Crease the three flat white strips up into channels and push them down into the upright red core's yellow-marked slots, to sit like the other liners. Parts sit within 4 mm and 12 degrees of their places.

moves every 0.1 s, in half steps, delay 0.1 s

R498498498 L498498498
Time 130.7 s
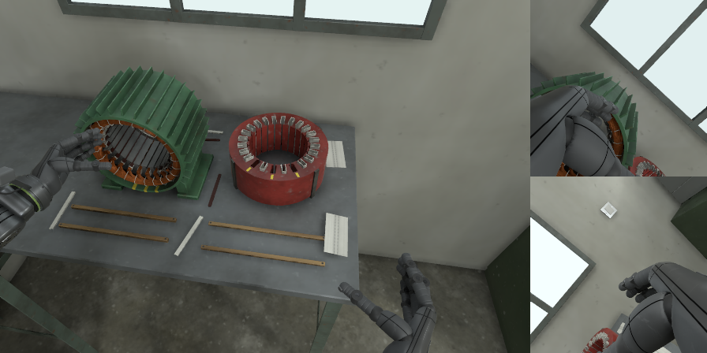C548 R539606299458500591591504542081t513490603i518589604m503590605r489590602l476588586e521669210 L426609362587511547548499412081t513510603i518411604m503411605r489410602l476412586e348657301

Rm500499500
Ri498500500m500484499r500491501l500498501
Ri496500500m500463488r500464495l502480506
R500500498i496500500m501452468r502446473l505455497 L500500498
Ri497500500m502463463r502455456l506448474
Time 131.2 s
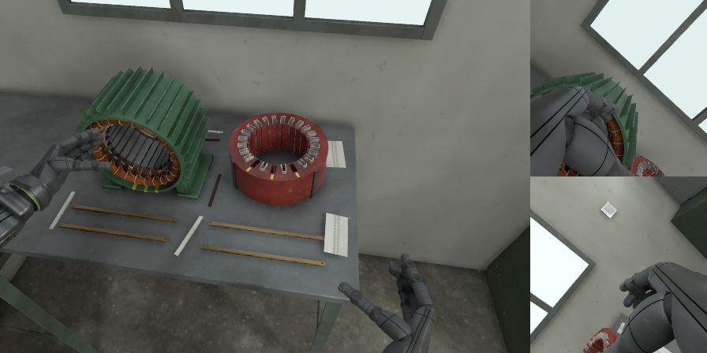C548 R538606299458500591591504542074t513490603i515589604m503564600r489567602l477577590e521669210 L426609362587511547548499412081t513510603i518411604m503411605r489410602l476412586e348657301

Rm502483472l504465460
hold
Rm500498494l500499486
Rm500500496r500500498l501500498
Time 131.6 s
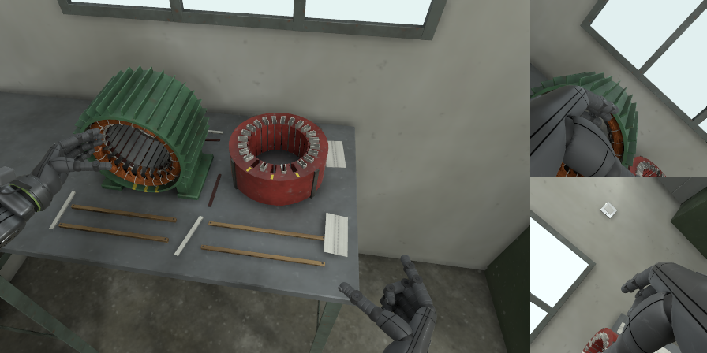C548 R539606299458500591591504542061t513489603i513589604m505537566r491533560l482532553e521669210 L426609362587511547548499412081t513510603i518411604m503411605r489410602l476412586e348657301

Rr500500498l501500498 Lm500501500
Li498500500m500516499r500509501l500502501
Rm500500499r500500498l500500499 Li496500500m500537488r500536496l502520506
Rl500500499 Li496500500m501548468r502554473l505545497
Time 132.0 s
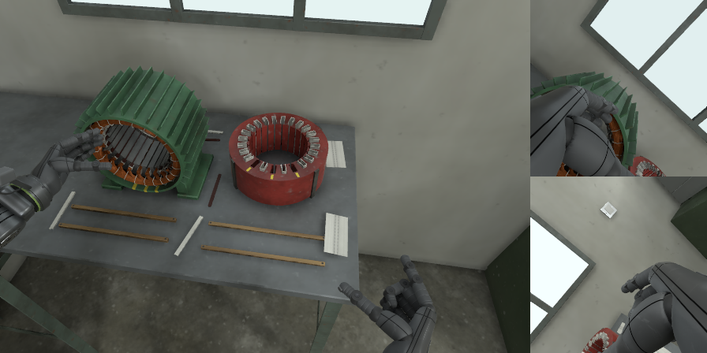C548 R539606299458500591591504542061t513489603i513589604m505537563r491533557l483532551e521669210 L426609362587511547548499412079t513510603i516411604m503427604r489422603l477417588e348657301

Li497500500m502537463r502546457l506552474
Rr500500499 Lm502517472r502522461l504535460
Rr500501499l500501500 Lr501504479
Lm500502494l500501486
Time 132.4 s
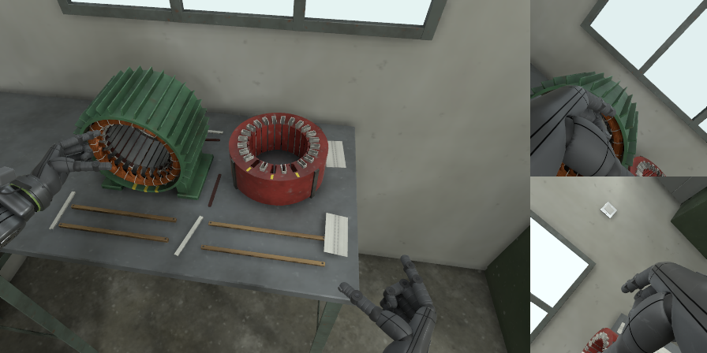C548 R539606299458500591591504542061t513489603i513589604m505537562r491533556l482532550e521669210 L426609362587511547548499412061t513510603i513411604m505463568r491467562l482468559e348657301

Lm500500496r500500498l501500498
R498494498 L498494498r500500497l500499498
R498484498e500486500 L498484498r500500498l501500498e500486500
R498470498e500472500 L498470498r500500498e500472500
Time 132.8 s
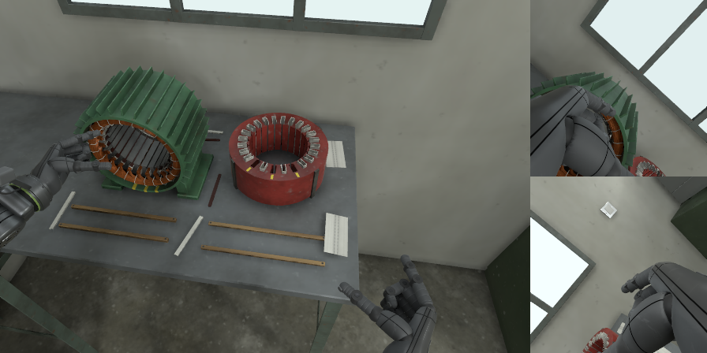C548 R539606299458500591591504542061t513489603i513589604m505537562r491534556l482533550e521669210 L426609362587511547548499412061t513511603i513411604m505463563r492467557l482467552e348657301

R500456498e500456500 L498456498l500500499e500456500
R500442498e504446504 L500442498e502446504
R500432498e508440506 L500432498e504440508
R498432498e508438506 L500432498e504438508
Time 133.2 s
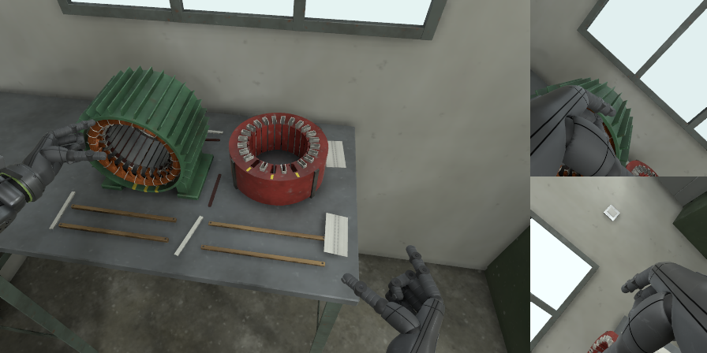C548 R539599299458500591591504542061t513489603i513589604m505537562r491534556l482533550e521663210 L426601362587511547548499412061t513511603i513411604m505463563r492467556l482467550e348651302

R498436498e504440502 L498436498e502442504
R498442498e502442500 L498440498e500442500
R498442498e500444500 L498442498e500444500
R500444498e498446500 L498444498e500444500
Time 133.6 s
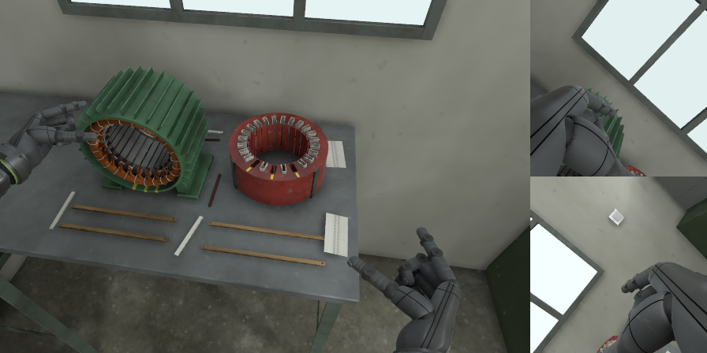C548 R538587299458500591591504542061t513489603i513589604m505537562r491534556l482533550e522651211 L426590362587511547548499412061t513511603i513411604m505463563r492467556l482467550e349638303

R500444498e498446500 L500446498e500446498
R500444498e498444500 L500444498e500444500
R498444498e498444500 L500444498e500444500
R498444496e500444500 L498442498e500444500
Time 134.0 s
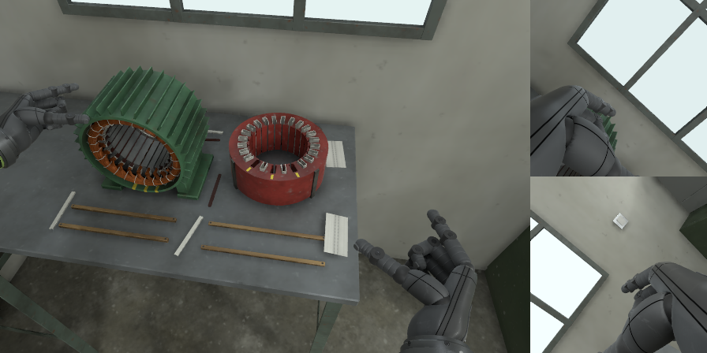C548 R539579299458500591591504542061t513489603i513589604m505537562r491534556l482533550e522644211 L426582362587511547548499412061t513511603i513411604m505463563r492467556l482467550e348632302

R498444496e500446500 L498444498e500446500
R498448498e498448498 L498448498e500448498
R500456498e490452493 L498456498e499452490
R500472498e490466493 L498470498e499466490
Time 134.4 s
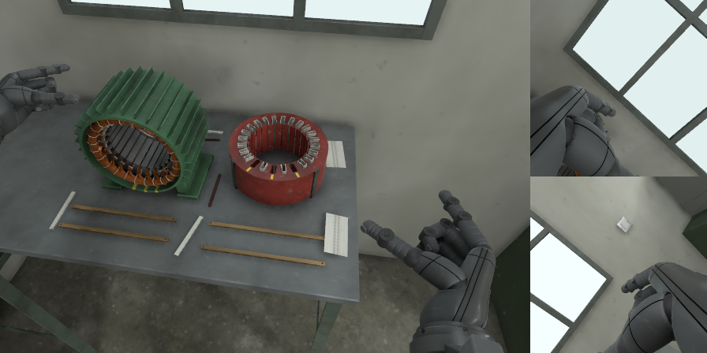C548 R539570299458500591591504542061t513489603i513589604m505537562r491534556l482533550e522633211 L426573362587511547548499412061t513511603i513411604m505463563r492467556l482467550e348621302

Le498482492
R498494498
hold
L500498498
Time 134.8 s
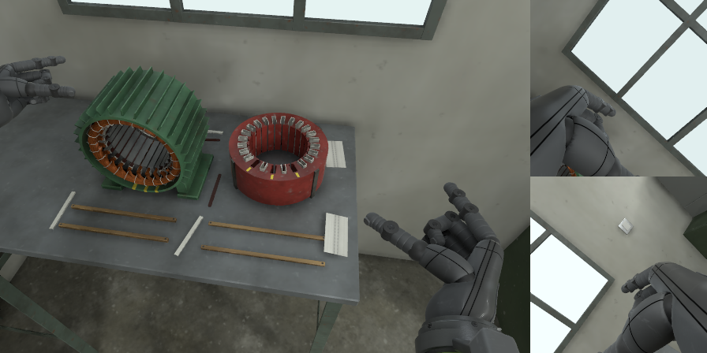C548 R539568299458500591591504542061t513489603i513589604m505537562r491534556l482533550e521631210 L426571362587511548548499412061t513511603i513411604m505463563r492467556l482467550e348618301

hold
hold
hold
B500497502
B501493506
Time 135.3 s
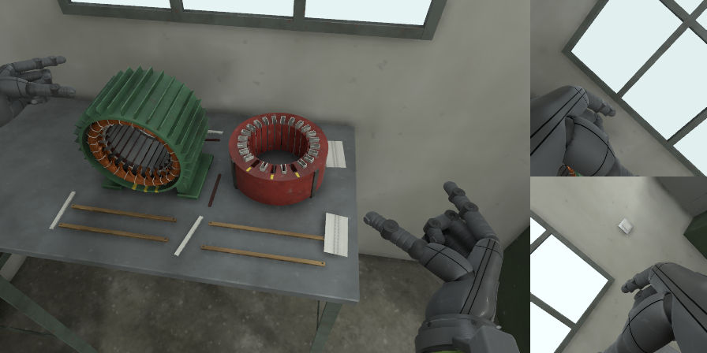C548 R539568299458500591591504542061t513489603i513589604m505537562r491534556l482533550e521631210 L426571362587511547548499412061t513511603i513411604m505463563r492467556l482467550e348618301

B502488511
B502482516
B502476521
B503472525
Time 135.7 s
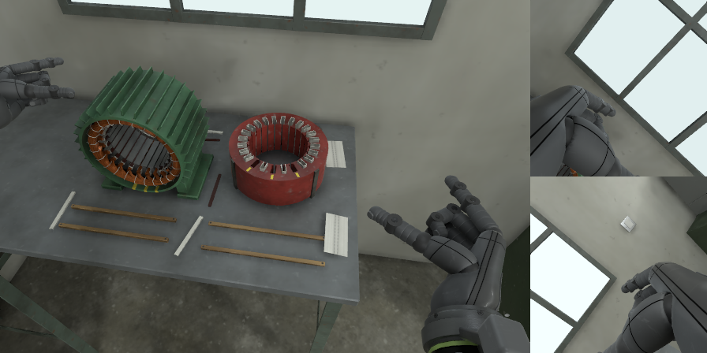C548 R540568301456500590590504544061t513489603i513589604m505537562r491534556l482533550e526631211 L426571361586511550550499414061t513511603i513411604m505463563r492467556l482467550e350618297

B504467529
B505463533
B506458537
B507454540
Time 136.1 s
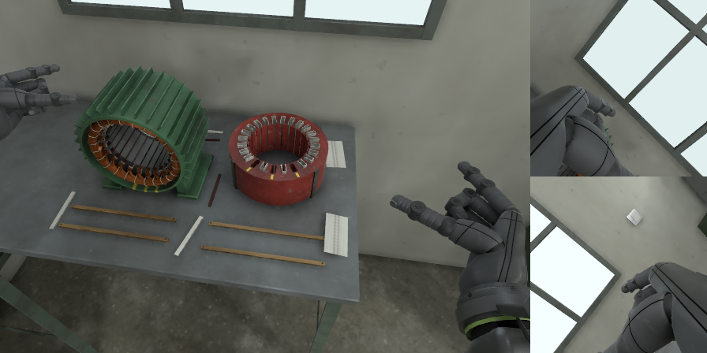C548 R547568307447500585585504553061t513489603i513589604m505537562r491534556l482533550e544631218 L428571355581511558559499419061t513511603i513411604m505463563r492467556l482467550e360618283

B507450544
B508447547
B509443551
B509440553
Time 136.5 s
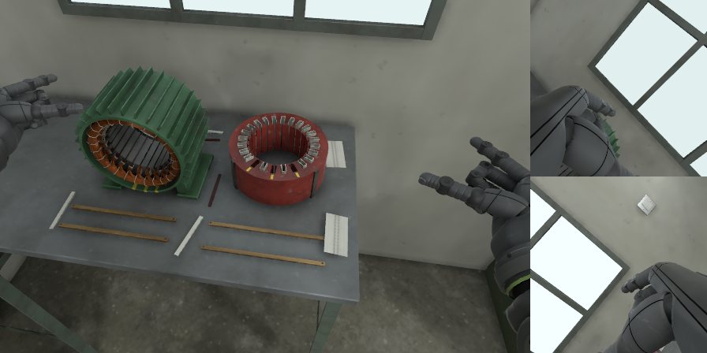C548 R556568317436500577577504564061t513489603i513589604m505537562r491534556l482533550e565631228 L431571349572511568569499427061t513511603i513411604m505463563r492467556l482467550e374618267

B509437556
B510435558
B511432560
B511431561
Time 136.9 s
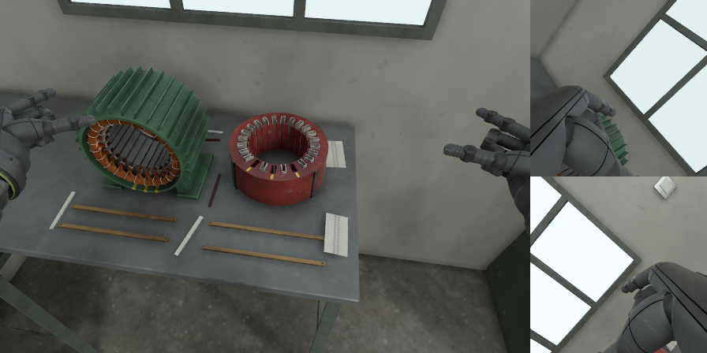C548 R564568329426500567567504574061t513489603i513589604m505537562r491534556l482533550e583631240 L435571342561511578579499438061t513511603i513411604m505463563r492467556l482467550e389618255

B511430562
B511429563
B512428564
B512428564
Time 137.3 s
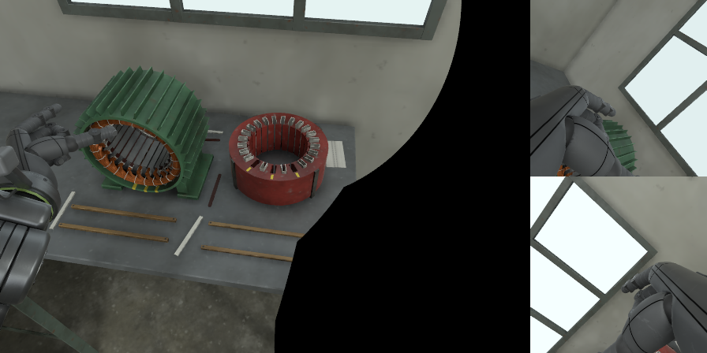C548 R571568345415500552552504585061t513489603i513589604m505537562r491534556l482533550e606631261 L443571334546511588589499454061t513511603i513411604m505463563r492467556l482467550e413618240

B512428563
B511429563
B511430562
B511431561
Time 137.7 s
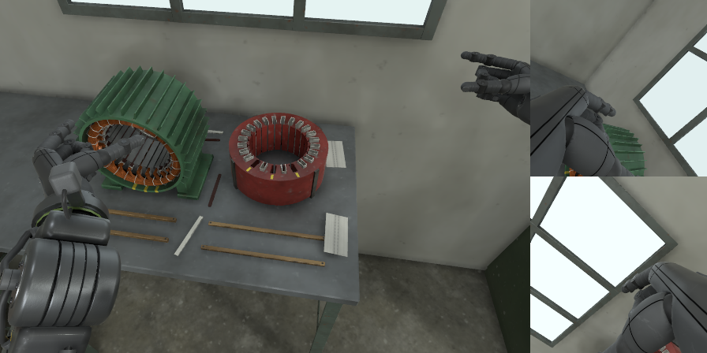C548 R576568363406500535535504594061t513489603i513589604m505537562r491534556l482533550e626631287 L452571328529511595596499471061t513511603i513411604m505463563r492467556l482467550e440618230

B511433559
B510435558
B509438556
B509441553
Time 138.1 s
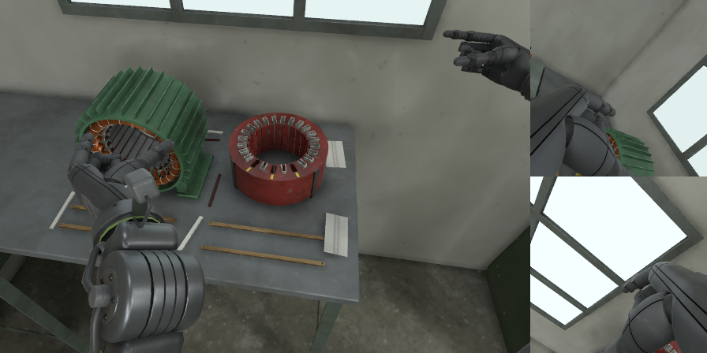C548 R577568380402500518518504598061t513489603i513589604m505537562r491534556l482533550e639631314 L461571324511511599599499489061t513511603i513411604m505463563r492467556l482467550e466618225

B509444550
B508447547
B507450544
B506454540
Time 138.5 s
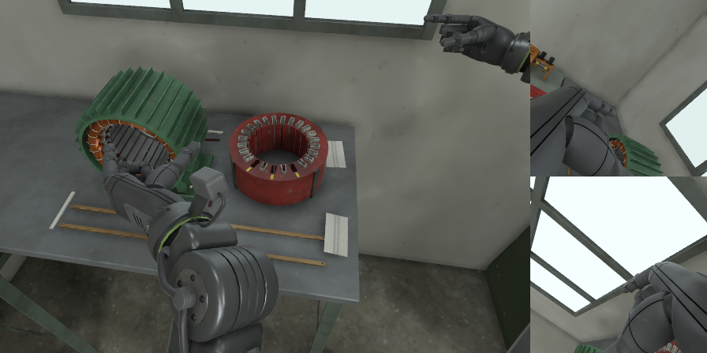C548 R575568395400500503503504600061t513489603i513589604m505537562r491534556l482533550e647631339 L469571322496511599600499504061t513511603i513411604m505463563r492467556l482467550e489618225

B505459536
B505464532
B504468528
B503473524
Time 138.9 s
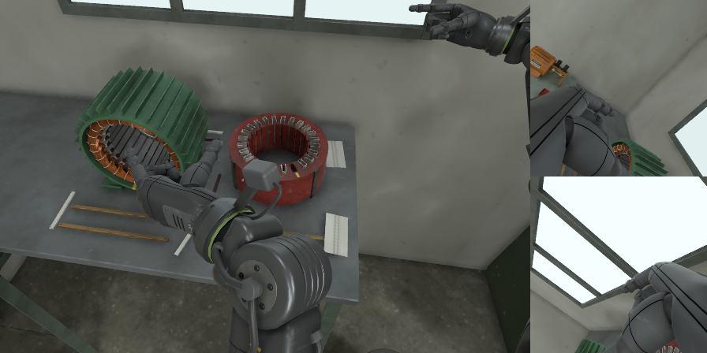C548 R573568405400499492492505600061t513489603i513589604m505537562r491534556l482533550e650631357 L475571321485511598599499515061t513511603i513411604m505463563r492467556l482467550e506618226

B503478520
B502483515
B501488510
B501493506
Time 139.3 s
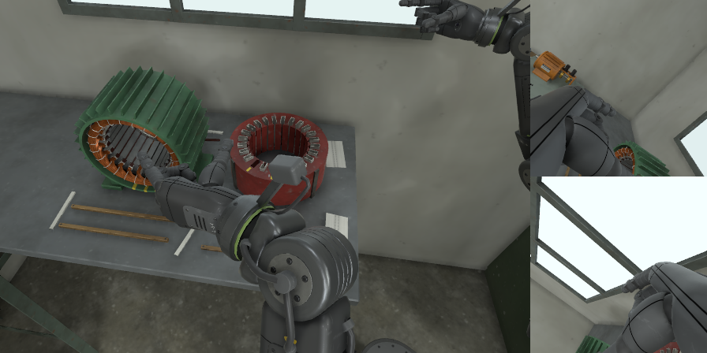C548 R571568411401499486486505599061t513489603i513589604m505537562r491534556l482533550e651631368 L478571321479511597598499521061t513511603i513411604m505463563r492467556l482467550e515618228

hold
hold
hold
hold
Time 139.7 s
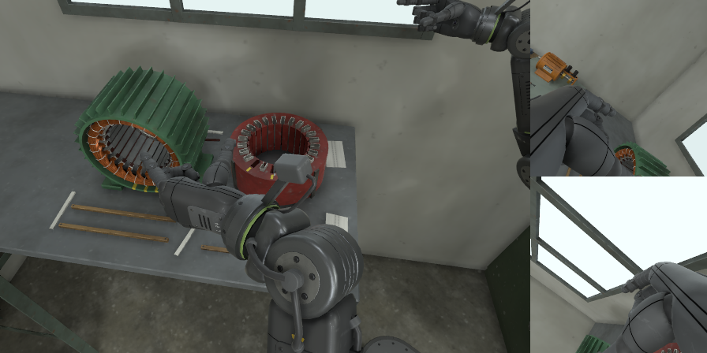C548 R570568412401500485485504599061t513489603i513589604m505537562r491534556l482533550e651631370 L479571321478511597598499522061t513511603i513411604m505463563r492467556l482467550e516618229

hold
hold
B502500503
B508500510
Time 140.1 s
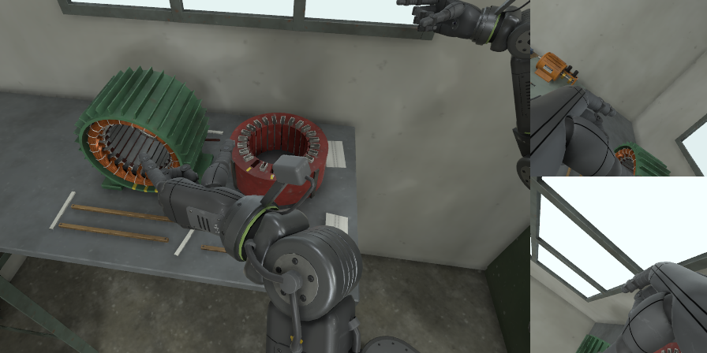C548 R570568411401500485485504599061t513489603i513589604m505537562r491534556l482533550e651631370 L479571320478511597598499522061t513511603i513411604m505463563r492467556l482467550e516618229

B512501515
B510501512
hold
hold
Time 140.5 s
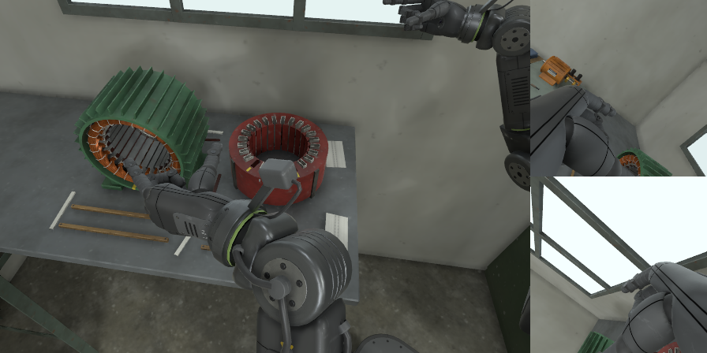C548 R562568412402500482482505598061t513489603i513589604m505537562r491534556l482533550e645631373 L474571318475511596597499525061t513511603i513411604m505463563r492467556l482467550e515618228

hold
hold
hold
hold
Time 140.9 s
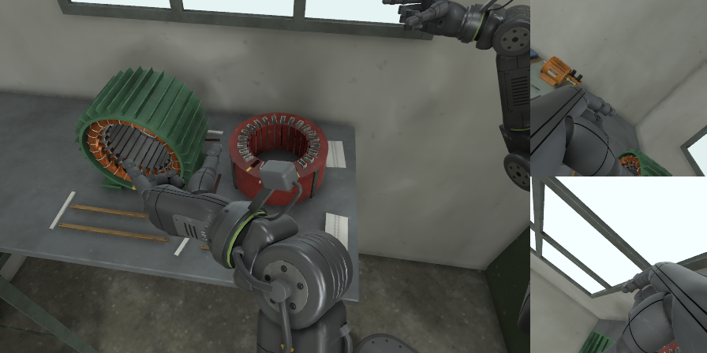C548 R564568412402499482482504598061t513489603i513589604m505537562r491534556l482533550e645631373 L475570318475511596597499525061t513511603i513411604m505463563r492467556l482467550e515618228

hold
hold
hold
R504496498504496496500t500503501i500497501 L504510504498508500500t500497501i500503501
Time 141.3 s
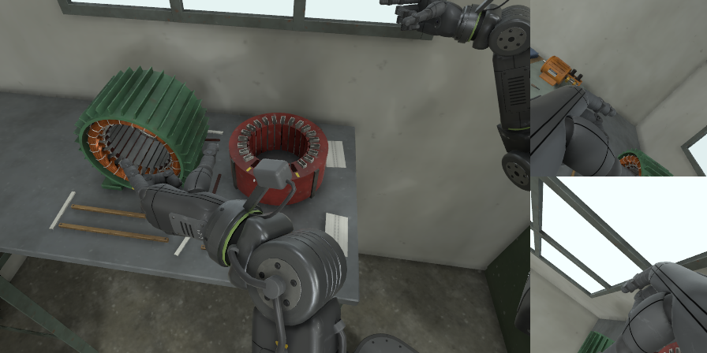C548 R562568412402500482482504598061t513489603i513589604m505537562r491534556l482533550e645631373 L474571318475511596597499525061t513511603i513411604m505463563r492467556l482467550e515618228

R502498504510490493500t500509501i500492501 L499524512496516500500t500491501i500508501
R499506510517484485500t500511501i500489501 L499542522494528502500t500489501i500511501
R501520514523478481500i500494500 L501554526494536502500t500489500i500512500
R503538518525474477500i500495500 L506566530498544502500t500489500i500512500
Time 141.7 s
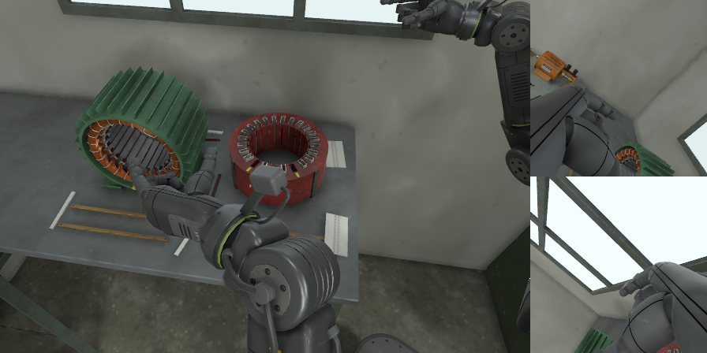C548 R562569413403506476476500597047t513499605i513579605m505537562r491534556l482533550e649627377 L474575321485513598599500515047t513501605i513421605m505463563r492467556l482467550e517617223

R505556522527472478500 L512572529502548502500t500488500i500513500e509470442
R505570526529472478500t500509501i500489501m500500499r500500499l500500499 L520576527506550502500t500486500i500513500
R502580528529472476500t500503500i500498500m500499500 L527578526512548501500t500488500i500512500
R500588528531472476500t500508500i500493500m500500499 L533578524520546499500t500490500i500511500
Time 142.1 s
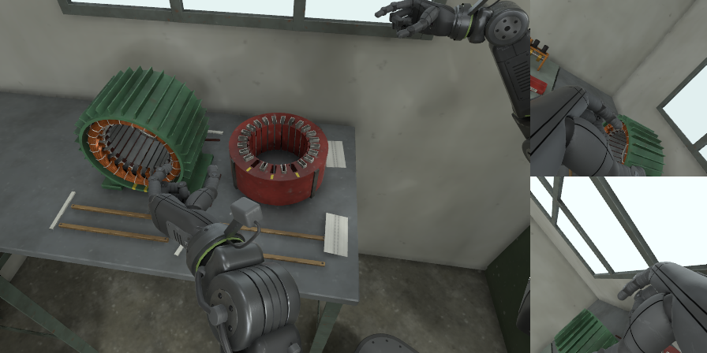C548 R563577416409521465462490592041t513502605i513575605m505537562r491534556l482533550e655624378 L477585326507513599600501492028t513489605i513434605m505463563r492467556l482467550e518614217

R500594528529470476500t500498500i500504500m500500501 L539580522526540499500t500492500i500504500
R500598528529470476500t500498500l500500501 L545582521534532498500t500498500i500504500
R500600530532470474500 L551586519540522496500t500497500
R498604530532472474500 L555590519544510493500t500497499i500504499m500500499r500499499
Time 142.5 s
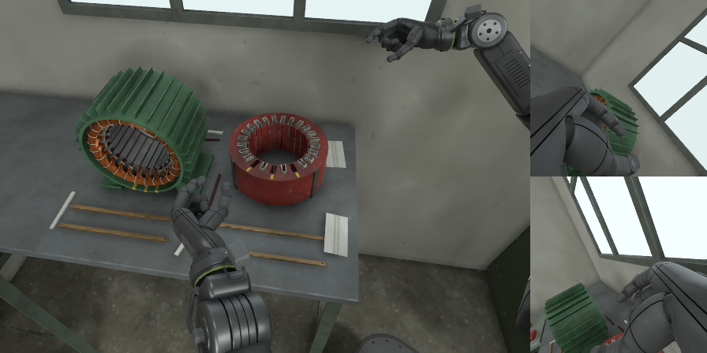C548 R563592420419539456446482582037t513505605i513574606m505537562r492534555l482533550e659621380 L483598330531500595595504469014t513479605i513443605m505463563r492467556l482467550e518611212

R498606530532472474500 L557594519544496493500t501486496i502513496m500500498r500500498l500500498
R496608530532472474500 L557598521541482490500t500498500i500502500m500500499r500500499l501500500
R496608528532470474500 L557600521533470490500t501491498i501508498m500500499r500500499l500500499
R496610528531470476500 L557602517525462489500t499505502i498493502m500500501r500500501l500500501
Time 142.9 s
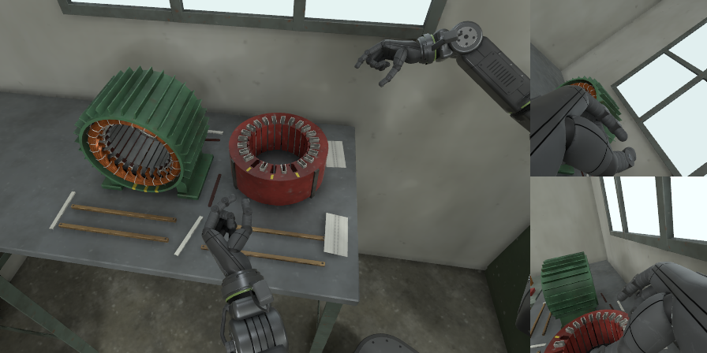C548 R563611426434558452431478568039t513504605i513575606m505537563r491534555l482533550e658619383 L491613333531476592595507470001t513471603i514452603m505463561r492467555l482467549e530625219

R496610528529470476500 L557602515517456489500
R494610528530472474500 L553594511509456488500
R492610528532472474500 L550584509505460490500
R490608527532472474500 L540568504500466492500
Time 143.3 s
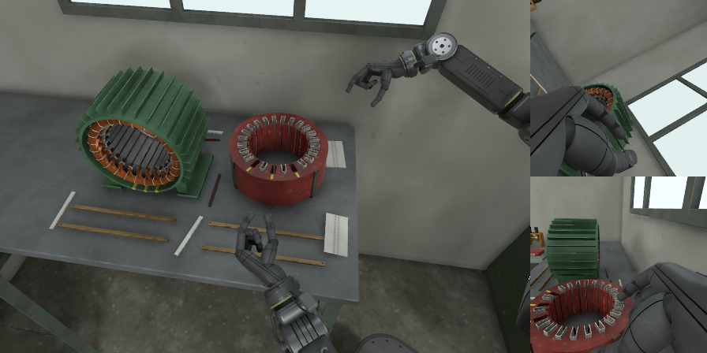C548 R562629431451574453417478552039t513504605i513575606m505537563r491534555l482533550e652618387 L500629336508464593600504493008t513475604i513446605m505463562r492467556l482467550e556638232

R489608525532472474500 L532552502498474494500t500501500
R487604523532472474500 L518532499
R485602521532470474500 L510516497
R483598521531470476500
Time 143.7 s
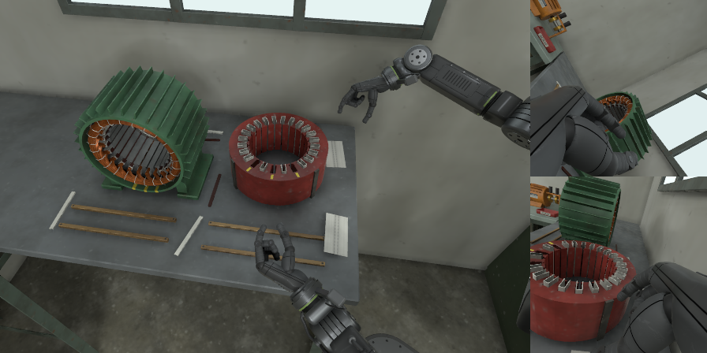C548 R561648436470587460408483534039t513504605i513575606m505537563r491534555l482533550e644618390 L505638337492464593600500509009t512476605i513446605m505463562r492467556l482467550e571640239

R481592521531472476500 L500500496
R479580519529474478500 L500498498500500500500
R479564515527476480500 L500498498
R479544509523480481500
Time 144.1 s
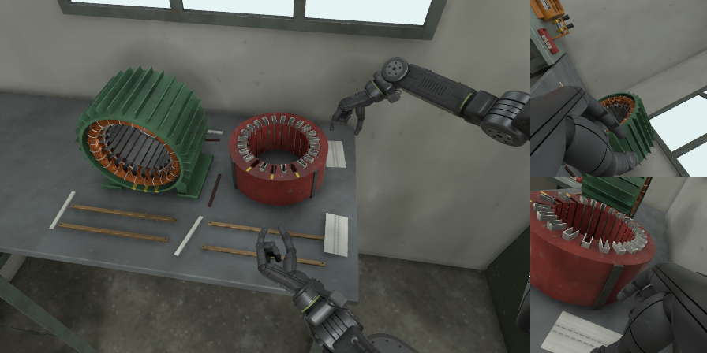C548 R558666440489596474401493514039t513504605i513575606m505537563r491534555l482533550e630616394 L505639337491464593599500510009t512476604i513446605m505463562r492467556l482467550e572640240

R482528505519486485500
hold
R494504500506496496500
hold
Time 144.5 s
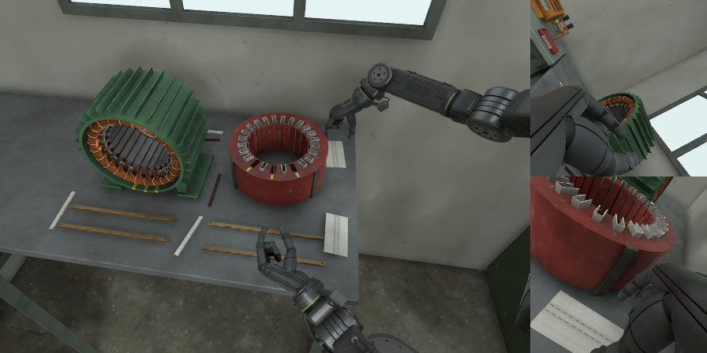C548 R556671442498598482400499506039t513504605i513575606m505537563r491534555l482533550e626615394 L505639337491464593599500510009t512476604i513446605m505463562r492467556l482467550e572640240

hold
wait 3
R500496496 L500498496
R500496494 L500498494
hold
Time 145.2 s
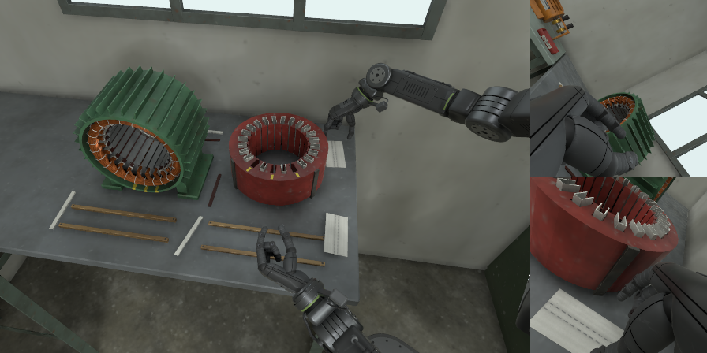C548 R556671442499599483400500506039t513504605i513575606m505537563r491534555l482533550e626615394 L505639337491464593599500510009t512476604i513446605m505463562r492467556l482467550e572640240

hold
hold
hold
R500522498
R498544500500498500500
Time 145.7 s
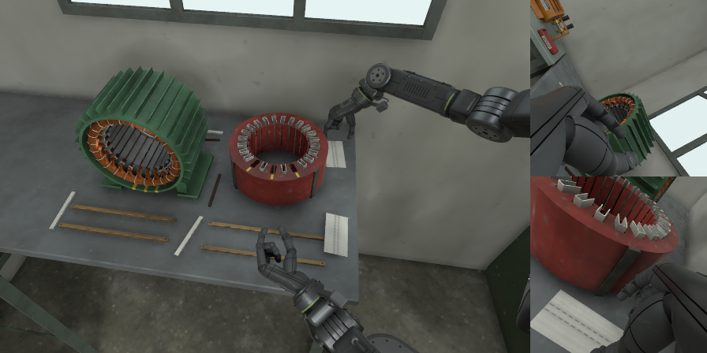C548 R556671442499599483400500506039t513504605i513575606m505537563r491534555l482533550e625615394 L505639337491464593599500510009t512476604i513446605m505463562r492467556l482467550e572640239

R498558500
R498554500
R500542498
R500528498
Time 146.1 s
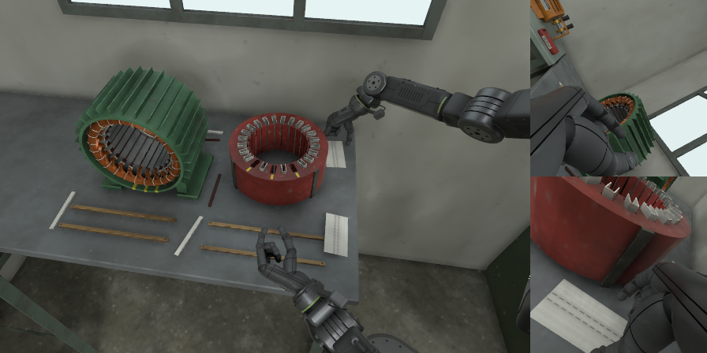C548 R555679442499598482400500505039t513504605i513575606m505537563r491534555l482533550e620615394 L505639337491464593599500510009t512476604i513446605m505463562r492467556l482467550e572640239

R500518496
R500512496
hold
hold
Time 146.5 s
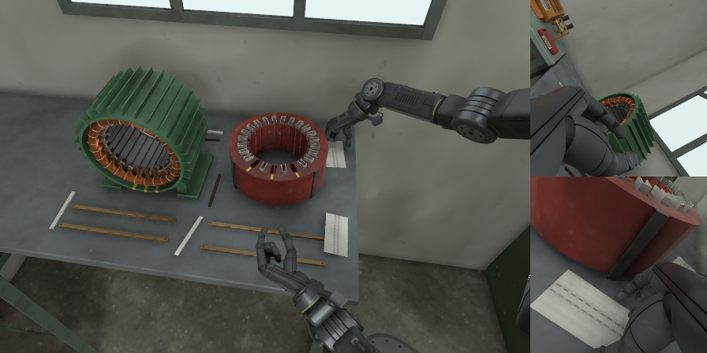C548 R555683442499598483400500505040t513503605i513575606m505537563r491534555l482533550e617615393 L505639337491464593599500510009t512476604i513446605m505463562r492467556l482467550e572640239

hold
Rt500502500i500499500
Rt500504500i500497500
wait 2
Rt499504500i499497500
hold
Rt499500500i500497500
Rt500499500i500497500
Ri500497500
Ri500496500
hold
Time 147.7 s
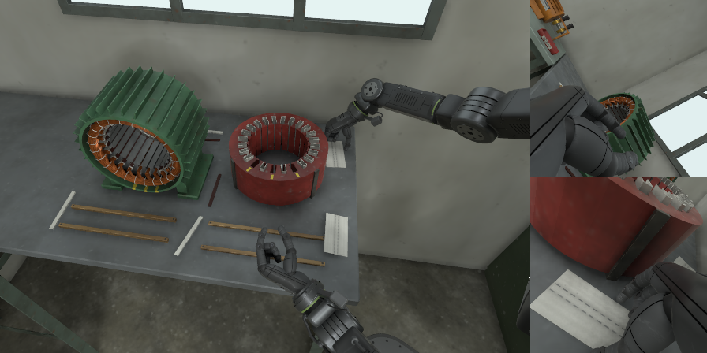C548 R555683442499599483400500505038t513504604i513572606m505537563r491534555l482533550e617615393 L505639337491464593599500510009t512476604i513446605m505463562r492467556l482467550e572640239

Ri500496500
Ri500496500
Ri500496500
Ri500496500
Ri500496500
Ri500495500
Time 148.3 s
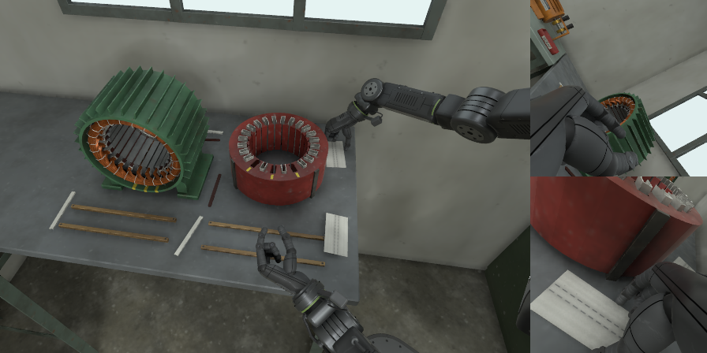C548 R555683442499599483400500505036t513504604i513569606m505537563r491534555l482533550e617615393 L505639337491464593599500510009t512476604i513446605m505463562r492467556l482467550e572640239

hold
Ri500495500
Ri500495500
Ri500495500
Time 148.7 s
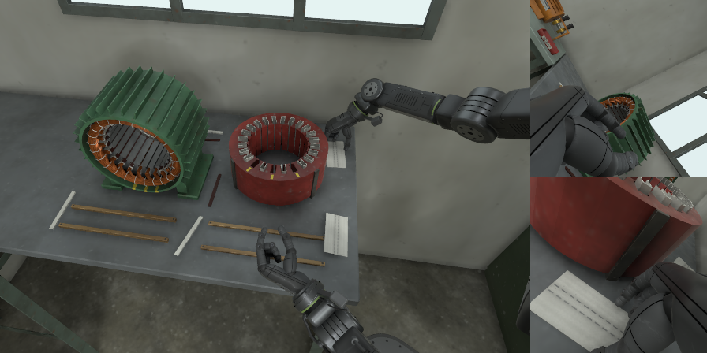C548 R555683442499599483400499505035t513504604i512566606m505537563r491534555l482533550e617615393 L505639337491464593599500510009t512476604i513446605m505463562r492467556l482467550e572640239

Ri500494500
Ri500494500
Ri501493500
Ri501493499
Ri501492499
Ri500493499
